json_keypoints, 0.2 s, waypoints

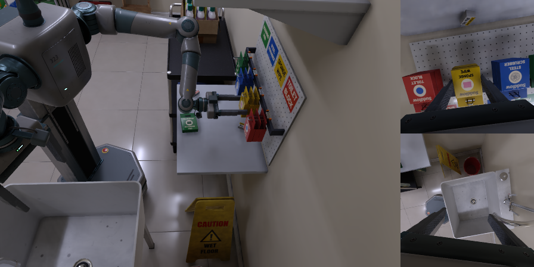R 387 -463 406, 0 0 -100, 0 -100 0, 128. L 810 199 193, 94 34 0, -34 94 0, 78. Base. Camera 803 -638 974, -13 61 -78, 96 28 7
{"right": {"points": [387.2, -462.8, 525.8, 387.0, -388.5, 406.0, 386.9, -536.5, 405.7]}, "left": {"points": [697.4, 158.2, 192.8, 793.6, 245.1, 193.5, 827.0, 152.9, 193.2]}, "base": [0.0, 0.0, 0.000]}

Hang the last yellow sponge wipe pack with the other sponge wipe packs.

{"right": {"points": [387.3, -462.8, 525.8, 387.1, -388.5, 406.0, 387.0, -536.5, 405.6]}, "left": {"points": [697.6, 157.6, 192.8, 790.7, 253.1, 193.6, 830.3, 143.7, 193.2]}}
